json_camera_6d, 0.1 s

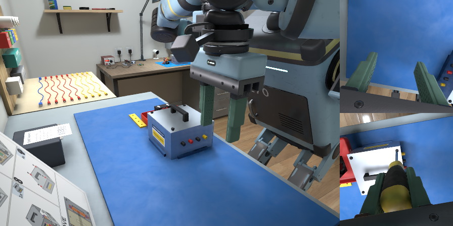R 109 -129 554, 4 91 41, 54 33 -77, 29. L 81 21 361, 1 92 40, -48 -35 81, 55. Base. Camera 365, -1 -92 -40
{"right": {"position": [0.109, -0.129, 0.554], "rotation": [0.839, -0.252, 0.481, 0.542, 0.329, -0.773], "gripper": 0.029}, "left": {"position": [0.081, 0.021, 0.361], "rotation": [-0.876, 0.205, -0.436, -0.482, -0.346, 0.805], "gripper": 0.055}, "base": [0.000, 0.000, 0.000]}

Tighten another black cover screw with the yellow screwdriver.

{"right": {"position": [0.110, -0.129, 0.554], "rotation": [0.479, -0.384, 0.789, 0.877, 0.181, -0.445], "gripper": 0.000}, "left": {"position": [0.082, 0.021, 0.361], "rotation": [-0.876, 0.206, -0.436, -0.482, -0.346, 0.805], "gripper": 0.055}, "base": [0.000, 0.000, 0.000]}
